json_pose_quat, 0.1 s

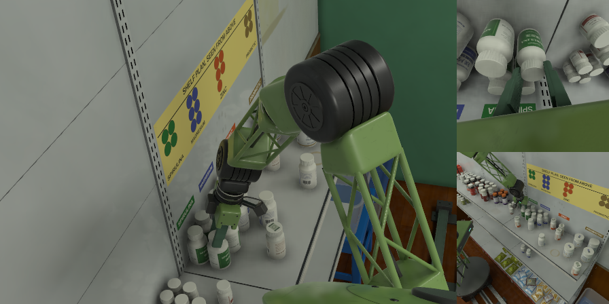R 707 193 85, 10 33 -94, -96 28 0, 36. Base. Camera -299 449 1145, 75 -24 -61, -38 -92 -11
{"arm": {"position": [0.707, 0.193, 0.085], "rotation": [0.139, -0.590, 0.789, 0.103], "gripper": 0.036}, "base": [0.000, 0.000, 0.000]}

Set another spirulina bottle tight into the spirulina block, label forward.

{"arm": {"position": [0.708, 0.192, 0.084], "gripper": 0.051}}
